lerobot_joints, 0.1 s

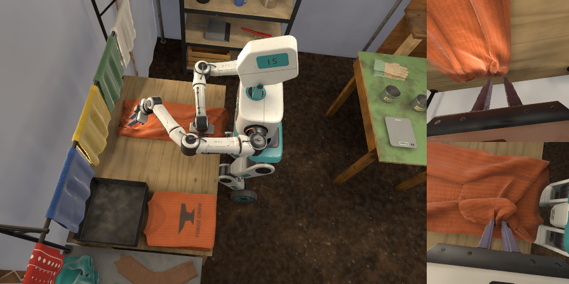R joints 94 -12 -98 89 97 -96 10, 317 73 830, 0 -25 -97, -100 0 0, 21. L joints 95 13 -97 64 -114 64 -121, 719 72 909, 61 0 -79, -1 100 0, 32. Torso joints 281. Base. Camera 264 866 2304, -1 -46 -89, -99 -9 6
{"right_j1.pos": 93.7, "right_j2.pos": -11.8, "right_j3.pos": -97.6, "right_j4.pos": 88.6, "right_j5.pos": 96.6, "right_j6.pos": -95.9, "right_j7.pos": 9.9, "right_grip.pos": 17, "left_j1.pos": 95.0, "left_j2.pos": 12.7, "left_j3.pos": -97.4, "left_j4.pos": 63.7, "left_j5.pos": -114.4, "left_j6.pos": 64.2, "left_j7.pos": -120.9, "left_grip.pos": 25, "t1.pos": 281.4, "forward.pos": 0.0, "left.pos": 0.0, "turn_left.pos": 0.0}

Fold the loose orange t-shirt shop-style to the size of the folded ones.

{"right_j1.pos": 93.7, "right_j2.pos": -11.8, "right_j3.pos": -97.7, "right_j4.pos": 88.6, "right_j5.pos": 96.5, "right_j6.pos": -95.9, "right_j7.pos": 9.9, "right_grip.pos": 17, "left_j1.pos": 95.0, "left_j2.pos": 12.7, "left_j3.pos": -97.4, "left_j4.pos": 63.6, "left_j5.pos": -114.4, "left_j6.pos": 64.2, "left_j7.pos": -120.9, "left_grip.pos": 25, "t1.pos": 281.4, "forward.pos": 0.0, "left.pos": 0.0, "turn_left.pos": 0.0}
